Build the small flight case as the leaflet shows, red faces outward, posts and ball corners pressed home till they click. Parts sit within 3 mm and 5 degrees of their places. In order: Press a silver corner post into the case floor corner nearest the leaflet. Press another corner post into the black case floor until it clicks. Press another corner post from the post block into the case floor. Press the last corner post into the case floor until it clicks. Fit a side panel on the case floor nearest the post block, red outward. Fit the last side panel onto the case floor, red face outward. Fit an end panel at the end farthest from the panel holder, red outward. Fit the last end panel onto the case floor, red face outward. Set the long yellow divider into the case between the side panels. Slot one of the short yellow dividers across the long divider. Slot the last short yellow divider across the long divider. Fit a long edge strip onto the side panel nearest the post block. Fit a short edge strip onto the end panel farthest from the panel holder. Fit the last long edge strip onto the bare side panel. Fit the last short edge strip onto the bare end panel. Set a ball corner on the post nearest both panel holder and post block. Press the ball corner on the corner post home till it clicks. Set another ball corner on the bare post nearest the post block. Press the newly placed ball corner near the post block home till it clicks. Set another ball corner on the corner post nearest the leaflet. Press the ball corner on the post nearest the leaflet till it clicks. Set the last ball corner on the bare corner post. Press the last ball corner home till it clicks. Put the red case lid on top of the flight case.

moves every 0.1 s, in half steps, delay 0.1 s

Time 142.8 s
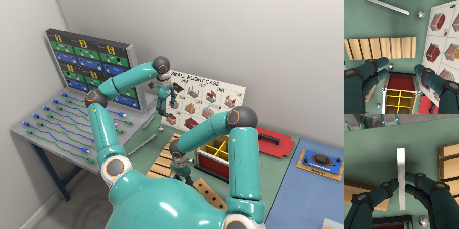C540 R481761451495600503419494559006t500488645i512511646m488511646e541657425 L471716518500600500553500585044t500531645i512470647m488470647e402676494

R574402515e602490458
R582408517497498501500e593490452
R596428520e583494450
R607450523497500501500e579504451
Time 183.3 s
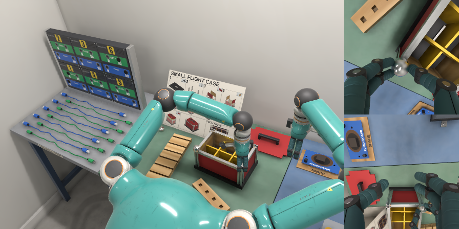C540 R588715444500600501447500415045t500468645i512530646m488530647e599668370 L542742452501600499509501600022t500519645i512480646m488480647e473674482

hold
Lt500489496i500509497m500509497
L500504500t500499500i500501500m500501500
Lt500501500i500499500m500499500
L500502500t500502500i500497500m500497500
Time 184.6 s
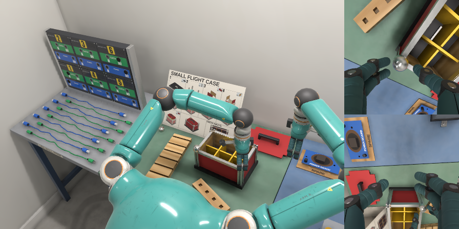C540 R588715444500600501447501415045t500468645i512530646m488530647e599668370 L541737452501600500509500600039t500529646i512473647m488472647e472672482

L500500500
hold
Lt500495500i500504500m500505500
Lt500487500i500512500m500513500
Li500512500
Lt500488500i500512500m500513500
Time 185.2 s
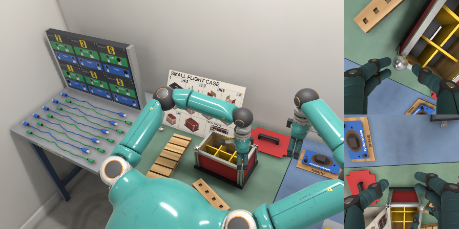C540 R588715444500600501447500415045t500468645i512530646m488530647e599668370 L541737452501600500509500600025t500521646i512479647m488479647e473672482

Lt500495498i500504498m500505498
Lt500484493i500512495m500513495
Lt500496499i500503499m500504499
Lt500488495i500510497m500510496
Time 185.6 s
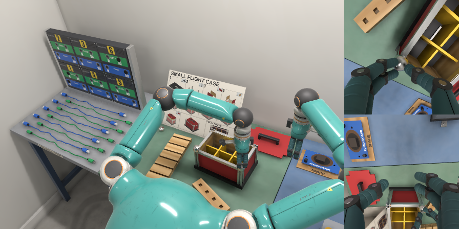C540 R588715444500600501447500415045t500468645i512530646m488530647e599668370 L541737452501600500509500600000t500508642i512490644m488491644e473672482

Lt500484491i500514494m500514493
Lt500503502i500497501m500498501
Lt500504503i500497502m500498502
L500506500t500509505i500494504m500494504
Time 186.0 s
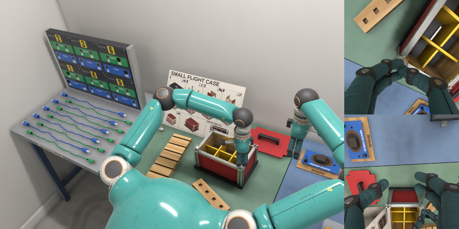C540 R588715444500600501447500415045t500468645i512530646m488530647e599668370 L541737452501600500509500600000t500504642i512494644m488495644e473672482

L500514500
L500520500m500496502
L501526503m500495502
L501532503i500496503m500493503
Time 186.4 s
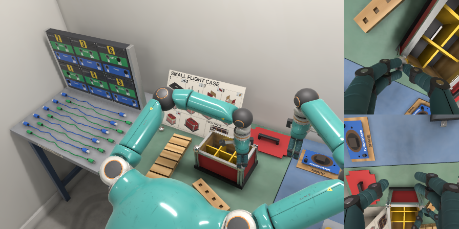C540 R588714443500600501447501415045t500468645i512530646m488530647e599668370 L541738451501600499509500600000t500511645i512493644m488495644e473672482

L500534504501500503500i500494504m500492504
L502534505m500490505
Li500492505m500489505
Li500491506m500487506
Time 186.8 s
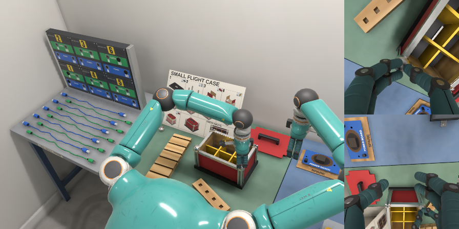C540 R588715443500600501447501415045t500468645i512530646m488530647e599668370 L541738451501600499509500600000t500511645i512493644m488495644e473673482

Li500490506m500486506
L502532505t500506500i500485506m500480506
L502522505t500516500i500473506m500469506
L500508506t500522500i500464505m500460504
L493490506t500514500i500463503m500459502
L486468514t500506500i500481500m500483499
